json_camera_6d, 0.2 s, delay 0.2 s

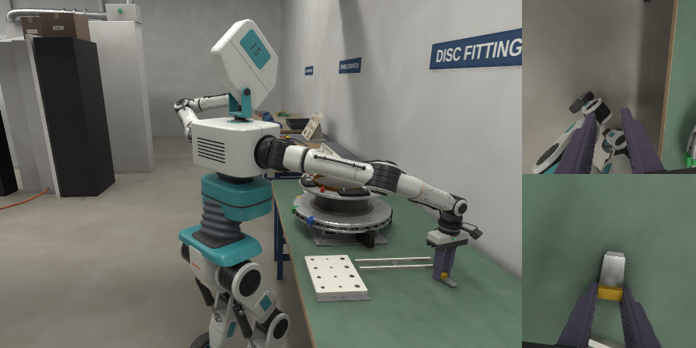R 615 346 1124, 0 96 28, -95 9 -31, 29. L -98 -99 1597, 1 96 28, 97 -7 22, 32. Base. Camera 665, -1 -96 -28
{"right": {"position": [0.615, 0.346, 1.124], "rotation": [0.326, 0.265, -0.907, -0.945, 0.095, -0.312], "gripper": 0.029}, "left": {"position": [-0.098, -0.099, 1.597], "rotation": [-0.233, -0.271, 0.934, 0.973, -0.074, 0.221], "gripper": 0.032}, "base": [0.000, 0.000, 0.000]}

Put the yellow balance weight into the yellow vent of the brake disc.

{"right": {"position": [0.612, 0.319, 1.121], "rotation": [0.335, 0.264, -0.904, -0.942, 0.097, -0.321], "gripper": 0.023}, "left": {"position": [-0.098, -0.099, 1.597], "rotation": [-0.232, -0.270, 0.934, 0.973, -0.073, 0.221], "gripper": 0.032}, "base": [0.000, 0.000, 0.000]}
